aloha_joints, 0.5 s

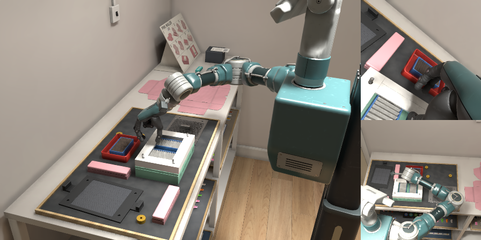R joints 75 41 -79 116 49 -81 66, 528 -46 111, -5 0 -100, 99 14 -5, 39, tips 15 20 124, 24 73 126, 6 74 125, -10 40 66, -22 39 59. Torso joints 648. Base. Camera 20 855 743, 35 -81 -48, -91 -41 2
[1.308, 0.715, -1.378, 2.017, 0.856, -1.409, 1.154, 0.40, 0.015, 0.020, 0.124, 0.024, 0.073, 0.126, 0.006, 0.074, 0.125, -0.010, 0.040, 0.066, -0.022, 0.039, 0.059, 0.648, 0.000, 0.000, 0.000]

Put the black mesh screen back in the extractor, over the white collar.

[1.376, 0.513, -1.397, 2.039, 0.852, -1.575, 1.334, 0.28, 0.015, 0.025, 0.124, 0.024, 0.066, 0.126, 0.006, 0.069, 0.125, -0.011, 0.040, 0.066, -0.021, 0.039, 0.059, 0.649, 0.000, 0.000, 0.000]
